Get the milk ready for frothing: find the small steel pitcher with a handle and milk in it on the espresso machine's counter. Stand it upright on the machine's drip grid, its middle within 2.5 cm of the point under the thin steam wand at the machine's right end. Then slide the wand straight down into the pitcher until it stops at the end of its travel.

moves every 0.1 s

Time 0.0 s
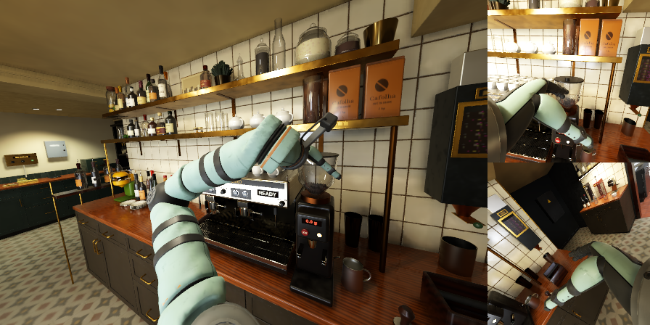C508 R591542228500524597598519495081t513490603i518589604m503590605e593585149 L547518344581556520503530405081t513510603i518411604m503411605e453535342

R499498499 L499498499
L502499499499501499500
L508500500497502498500
L518501501494504497500
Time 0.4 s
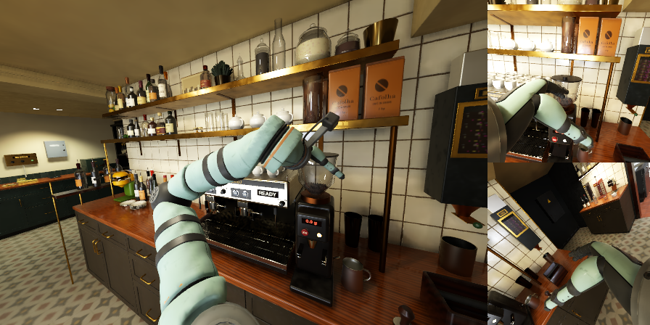C508 R591542229500524597598519495081t513490603i518589604m503590605e593585149 L550519344582555516501526404081t513510603i518411604m503411605e454535343

R499499499 L530503502491506494500
L539505502487509491500
L544507501483512489500
L543508499482513488500
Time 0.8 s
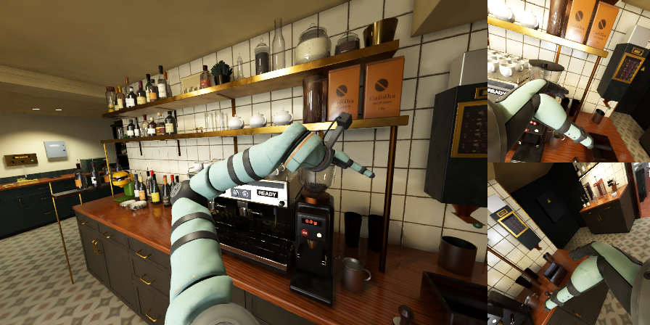C508 R591542228500524597598519495081t513490603i518589604m503590605e593585149 L569522344589544492488505401081t513510603i518411604m503411605e463536348

L538508497482513487500
L533508496482513487500
L530508496481513487500
L528509496481513487500
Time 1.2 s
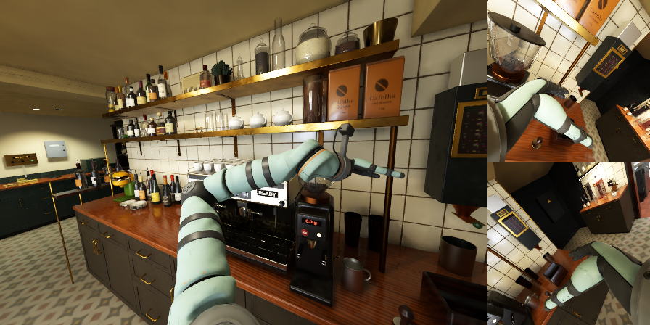C508 R591542228500524597598519495081t513490603i518589604m503590605e593585149 L584525342591520464468482407081t513510603i518411604m503411605e468537350

L526509496481513487500
L524509495480513487500
L522510495480513488500
L521510496479514488500
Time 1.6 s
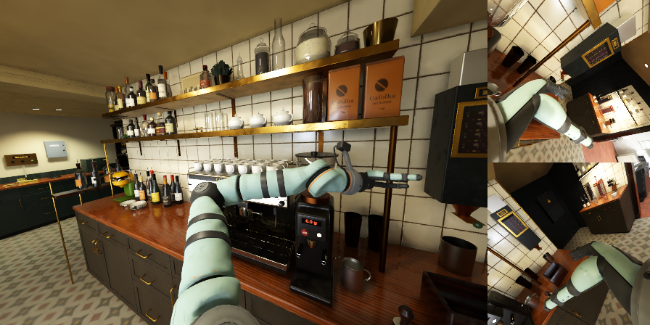C508 R591542228500524597598519495081t513490603i518589604m503590605e593585149 L595529340583489445445464425081t513510603i518411604m503411605e473539352

L519510496478514488500
L519510495477514488500
L518512496475515488500e525523510
L517513497473515488500e527530510
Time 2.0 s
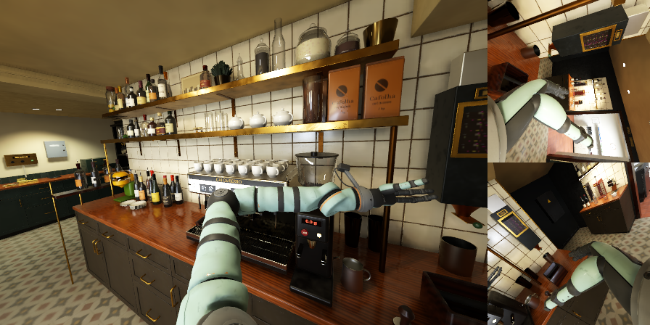C508 R591542228500524597598519495081t513490603i518589604m503590605e593585149 L603534339564453439424453456081t513510603i518411604m503410605e483546356

L515514499471515488500e527531508
L514514500470514489500e529530505
L513516500470514490500
L512517501469514491500
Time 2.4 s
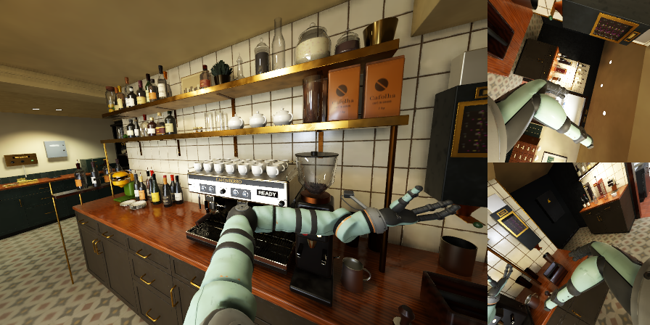C508 R591542228500524597598519495081t513490603i518589604m503590605e593585149 L609540340542420458411455497081t513510603i518411604m503410605e495559358

L511516502468513492500
L509518503468512493500
L508520505468510494500
L507522507467509495500
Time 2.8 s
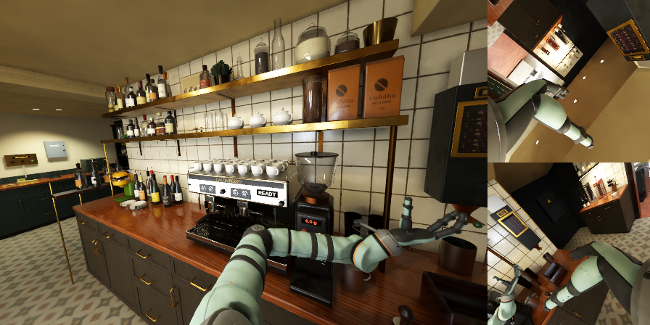C508 R591542228500524597598519495081t513490603i518589604m503590605e593585149 L613549344528404497409473532081t513510603i518411604m503410605e505575357

L506522508466509495500
L506524509466507496500
L505526510466505497500
L504527511465504498500
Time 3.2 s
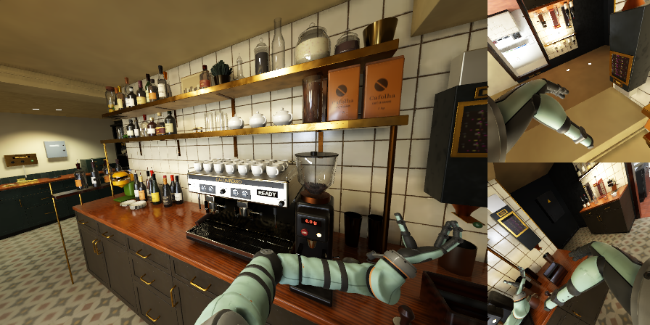C508 R591542228500524597598519495081t513490603i518589604m503590605e593585149 L616562351524414544413501549081t513510603i518411604m503410605e511592351

L503528513465503499500
L503529514466501499500e506528484
L502530515465498500500e507526482
L502532515465496501500e507526480
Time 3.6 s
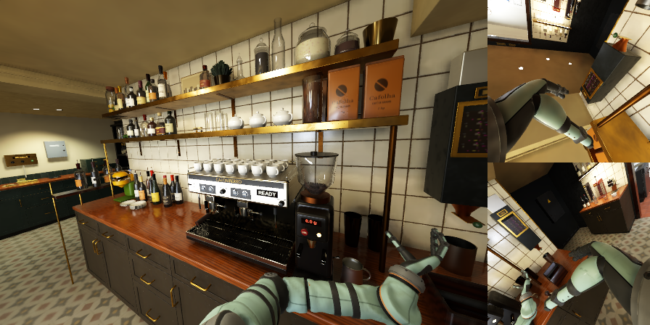C508 R591542228500524597598519495081t513490603i518589604m503590605e593585149 L617577359523449583413527541081t513510603i518411604m503410605e513605344

L501533516466495501500e508523480
L501533517466492502500
L500532519466490503500
L500532519467489504500
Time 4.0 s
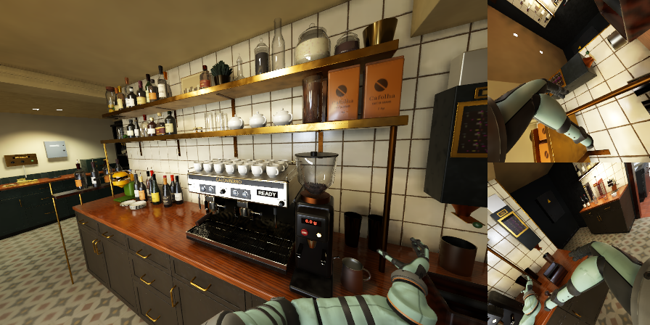C508 R591542228500524597598519495081t513490603i518589604m503590605e593585149 L618595369512499599409539512081t513510603i518411604m503410605e517614335

L499532520468487504500
L498532521469485505500
L498531522469484506500e529494482
L498528522470483507500
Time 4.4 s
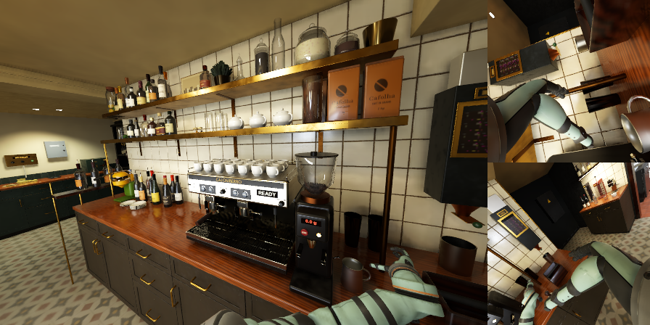C508 R591542228500524597598519495081t513490603i518589604m503590605e593585149 L616612378488545588408528473081t513510603i518411604m503410605e527616326

L498526522472483508500
L497521520476484507500
L497515517482487506500
L497510513487491504500
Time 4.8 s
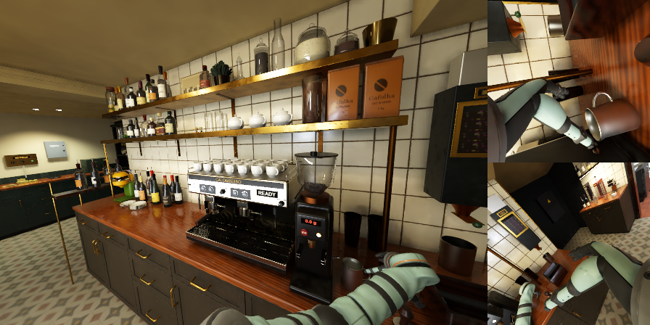C508 R591542228500524597598519495081t513490603i518589604m503590605e592585149 L615623385465569564415505448081t513510603i518411604m503410605e540606322

L497505509491493503500
L498501505495496502500
hold
hold
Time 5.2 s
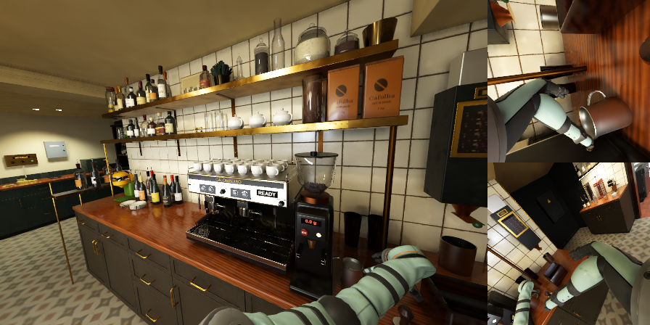C508 R591542228500524597598519495081t513490603i518589604m503590605e592585149 L615624387461572557417500444081t513510603i518411604m503410605e544600322

L498498500500500500500
hold
L498499500
L497501502
L495505506
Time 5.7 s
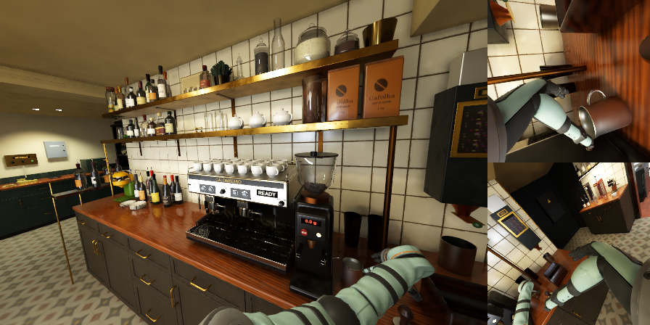C508 R591542228500524597598519496081t513490603i518589604m503590605e592585149 L614625388461572557417500444081t513510603i518411604m503410605e544600322

L492510510
L490513513
L489515515
L489516515
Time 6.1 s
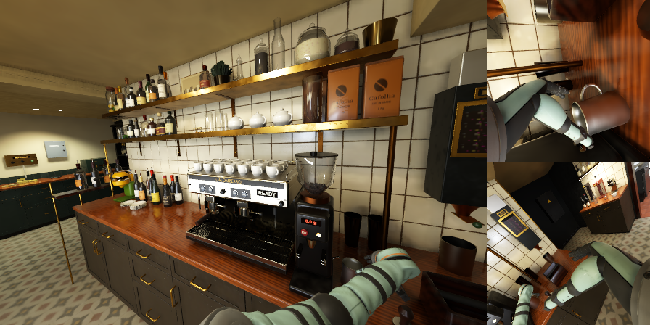C508 R591542228500524597598519496081t513490603i518589604m503590605e593585149 L610631393460572557417500444081t513510603i518411604m503410605e541601325

L489516515
L490514514
L492510510
L494505506
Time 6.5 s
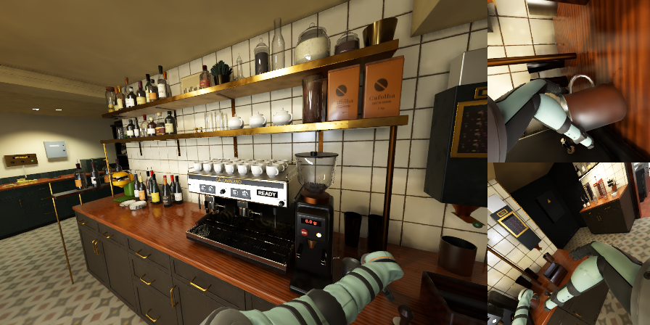C508 R591542228500524597598519495081t513490603i518589604m503590605e593585149 L607638399461572557417500444081t513510603i518411604m503410605e539601327

L496502502
hold
hold
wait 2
L499497499
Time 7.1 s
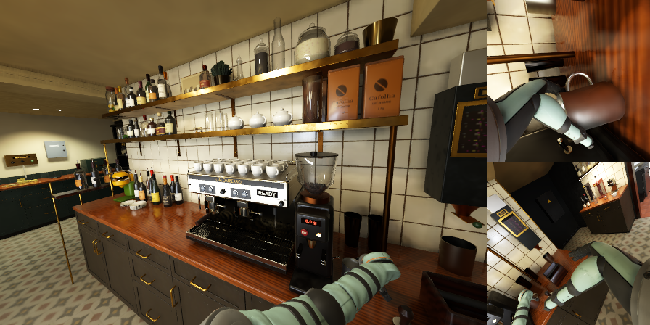C508 R591542228500524597598519496081t513490603i518589604m503590605e593585149 L606639400461572557417500444081t513510603i518411604m503410605e539601328

L498496498
hold
hold
hold
Lt500496501i500504501m500504500
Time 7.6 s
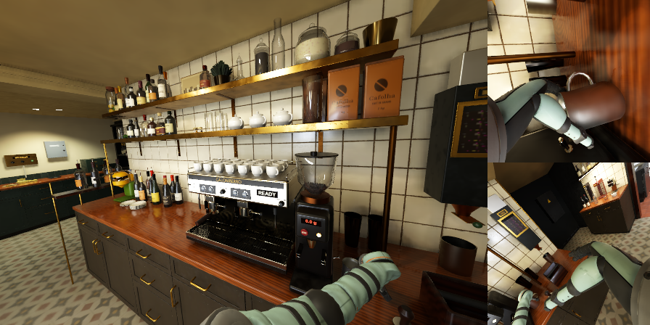C508 R591542228500524597598519496081t513490603i518589604m503590605e593585149 L606639400461572557417500444081t513510603i518411604m503410605e539602328

Lt500490501i500510501m500510500
Lt500489501i500512501m500512500
Lt500487500i500512500m500512500
Lt500496500i500499500m500499500
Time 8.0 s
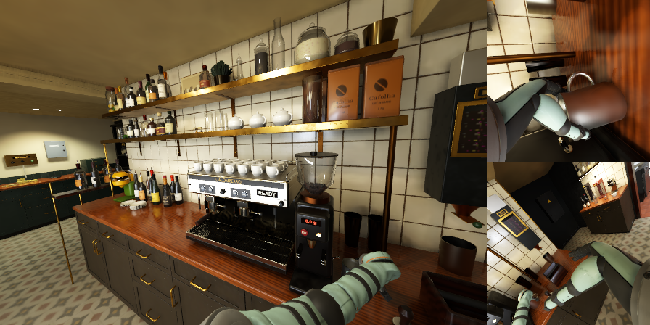C508 R591542228500524597598519495081t513490603i518589604m503590605e592585149 L606639400461572557417500444066t513500604i518422605m503422605e539602328

Lt500490501i500505501m500501500
Lt501477500i499513501m500505500
Lt501469498i499522500m500510499
L499496498
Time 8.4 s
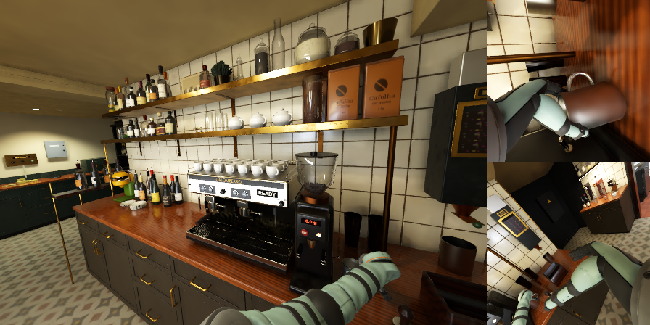C508 R591542228500524597598519496081t513490603i518589604m503590605e593585149 L606639400461572557417500444064t513497605i518421606m503422605e539602328

L500492495t502469496i500524499m500512499
L499487490500501500500
L494486481500503500500t501469496
L487486472500505500500i499523499
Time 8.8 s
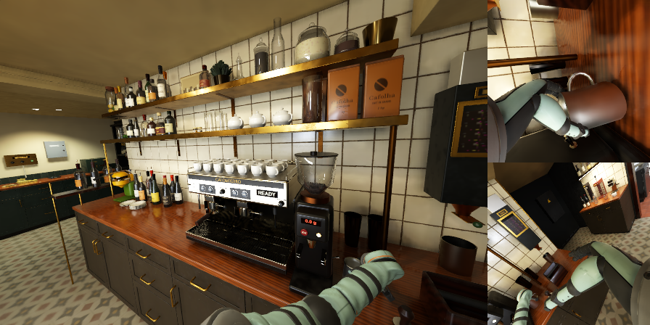C508 R591542228500524597598519496081t513490603i518589604m503590605e592585149 L605635395462572558416499446063t514497605i518422606m503422605e535607326

L481486464500507500500
L476486458500508500500
L473486454500509500500e472533484
L472486453500509500500
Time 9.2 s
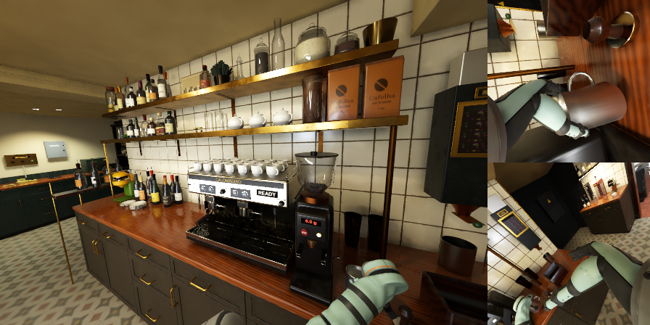C508 R591542228500524597598519496081t513490603i518589604m503590605e593585149 L596630378470572562410500457063t514497605i518422606m503422605e523623320

L469486455500509500500
L465485460500510501500
L459485469500510501500
L453486481500509501500
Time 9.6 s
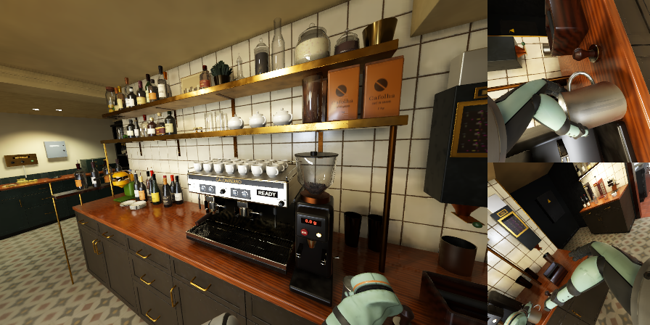C508 R591542228500524597598519496081t513490603i518589604m503590605e593585149 L581624361481572567404500472063t514497605i518422606m503422605e511634312

L448487495500508501500e464511498
L448488507500507500500
L449489517500506500500
L450490523500504501500
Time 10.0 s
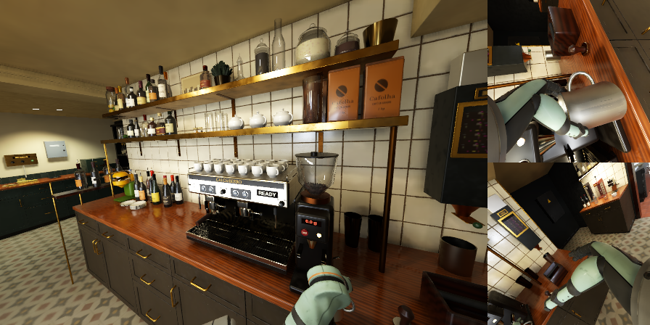C508 R591542228500524597598519496081t513490603i518589604m503590605e593585149 L560619363489572569401501483063t514497605i518422606m503422605e494638312

L452490525500504501500
L454491526500504500500
L455491529500503500500
L457491532500503500500
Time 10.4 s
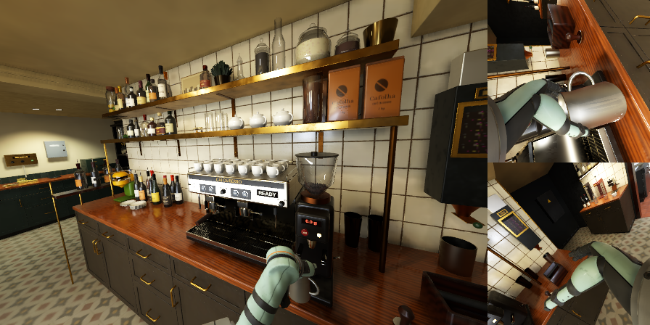C508 R591542228500524597598519496081t513490603i518589604m503590605e593585149 L539616375493572569401500490063t514497605i518422606m503422605e477635318

L461492536500503500500e472488513
L467494538500502501500e481489513
L477496537500501501500e490489514
L487497532501501500500e497491513
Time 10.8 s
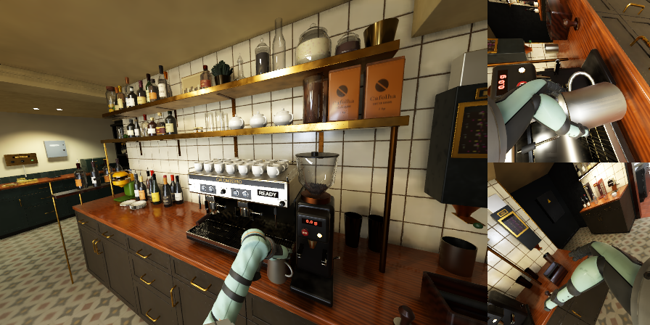C508 R591542228500524597598519496081t513490603i518589604m503590605e593585149 L525615392496573569400500494063t514497605i518422606m503422605e469630324

L494497522e501494509
L498497511
L499497503
Lt499469496
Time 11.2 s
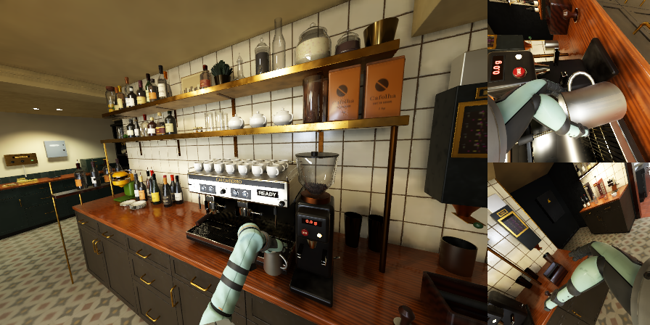C508 R591542228500524597598519496081t513490603i518589604m503590605e593585149 L523614399496572569400500494063t514497605i518422606m503422605e468628326

hold
hold
hold
hold
